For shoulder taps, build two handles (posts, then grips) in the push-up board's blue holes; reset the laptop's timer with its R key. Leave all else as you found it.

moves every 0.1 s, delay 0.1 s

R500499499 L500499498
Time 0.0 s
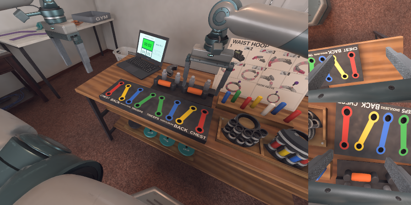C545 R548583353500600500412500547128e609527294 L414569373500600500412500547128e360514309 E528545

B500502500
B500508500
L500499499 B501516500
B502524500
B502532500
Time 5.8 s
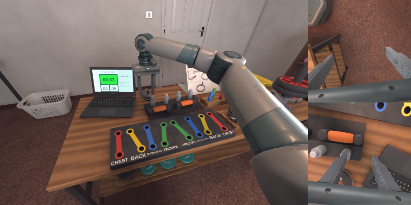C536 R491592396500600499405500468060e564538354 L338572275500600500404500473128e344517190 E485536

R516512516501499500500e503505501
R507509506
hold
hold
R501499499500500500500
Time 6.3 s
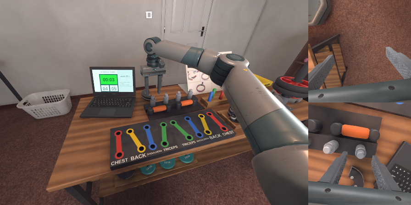C536 R498597403500600500406500467060e566540354 L338572275500600500404500473128e344517190 E485536

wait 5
R501498499
hold
hold
hold
R500504498
R500510498500501500500
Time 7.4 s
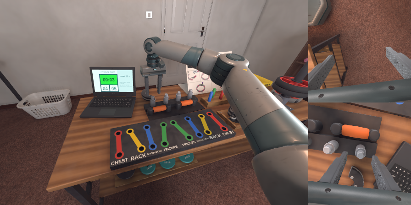C536 R498596403500600500406500467060e566540354 L338572275500600500404500473128e344517190 E485536

R500521498
R500530499500502500500
R500536499
R500537499
R501529499
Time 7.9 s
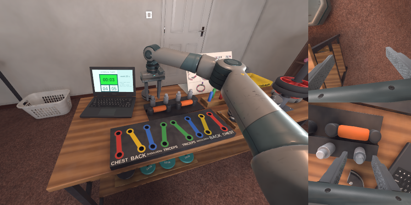C536 R497604403500600500405500469060e567546355 L338572275500600500404500473128e344517190 E485536

R501520499
R502510499
hold
hold
hold
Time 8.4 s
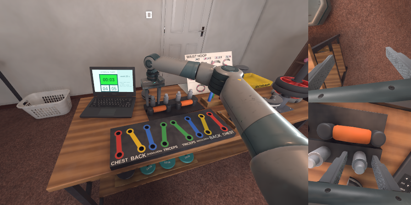C536 R497615403500600500405500469060e568551355 L338572275500600500404500473128e344517190 E485536

R500499500500500500460
R501499500500500500460
R501499499500500500460
R501499499
R501495499
R501490499e497492500
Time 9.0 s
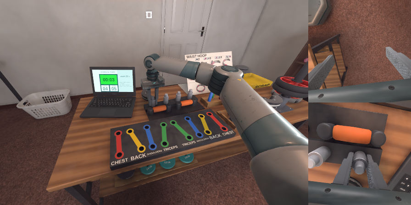C536 R497615403500600500405500469031e567551355 L338572275500600500404500473128e344517190 E485536

R501478499
R501466499
R501459490
R501459475
R502468458
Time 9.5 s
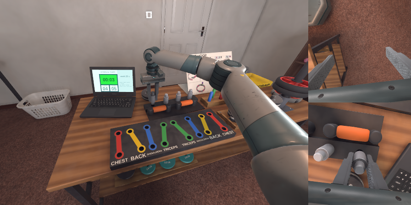C536 R497607403500600500405500469031e567545354 L338572274500600500404500473128e344517190 E485536

R502479445e522488495
R502491438e523493495
R501498435e519497496
R501502434e518499496
R501503434
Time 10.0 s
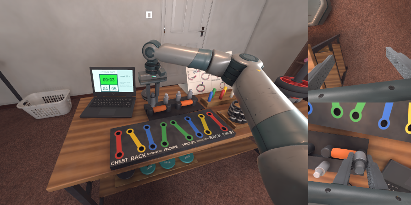C536 R497597380500600501405500469031e577540352 L338572275500600500404500473128e344517191 E485536

R502504434
R501504434
R501504434
R501504434
R502507437e496497501
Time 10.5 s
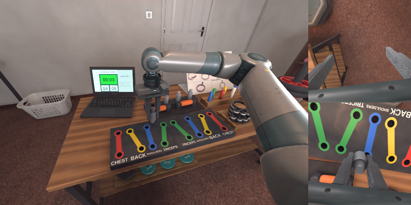C536 R497598351500600501405500469031e581539351 L338572275500600500404500473128e344517191 E485536

R502513443e492499502
R502517456
R501518472
R500514486
hold
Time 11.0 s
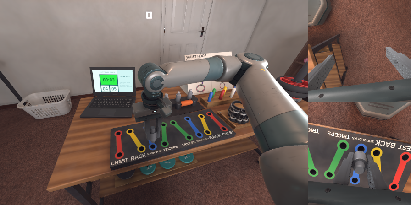C536 R497604329500600500405500469031e579539352 L338572275500600500404500473128e344517191 E485536

hold
hold
hold
R501504500
R502508500501499501500
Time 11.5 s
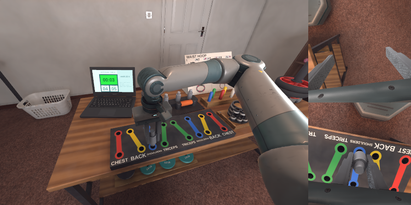C536 R497606328500600500405500469031e578541352 L338572275500600500404500473128e344517191 E485536

R502510500501497501500
R501509500501494501500
R501507500500488500500
R501505499500483500500
R501505499500480500500
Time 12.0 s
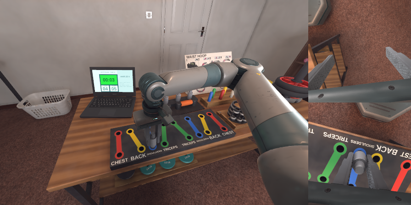C536 R497610328500600500408500460031e579544353 L338572275500600500404500473128e344517191 E485536

R501505499500480500500
R501507500500483500500
R501508500500488500500
R501509499
R501509499
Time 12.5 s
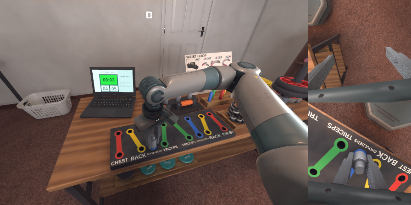C536 R497614328500600500421500438031e579547353 L338572275500600500404500473128e344517191 E485536

R501506499
hold
hold
R501499500
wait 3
R501499499500500500510
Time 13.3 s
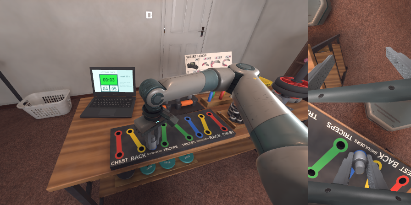C536 R497615328500600500422500438031e579548353 L338572275500600500404500473128e344517191 E485536

R501499499500500500504
R501500499500500500528
hold
hold
hold
